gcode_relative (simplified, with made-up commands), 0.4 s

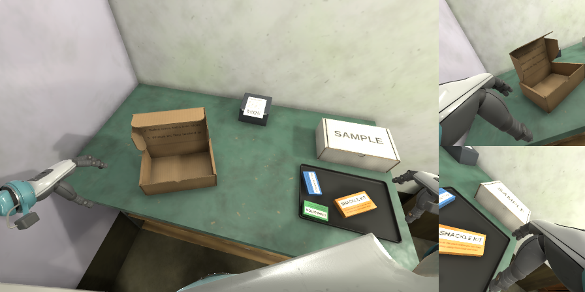R 199 -578 84, 0 0 -100, 86 -51 0, 96, tips 15 -12 123, 21 105 124, 4 106 125. L 435 236 135, 8 -42 -91, -92 31 -22, 90, tips 15 6 124, 21 -100 126, 4 -99 126. Base. Head -15 52. Camera 111 -19 615, 60 -16 -79, -26 -97 0

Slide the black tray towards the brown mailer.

T1 G91 G1 X-17.7 Y-29.6 Z-36.2 A0.3 B0.0 C-1.2 S96.0
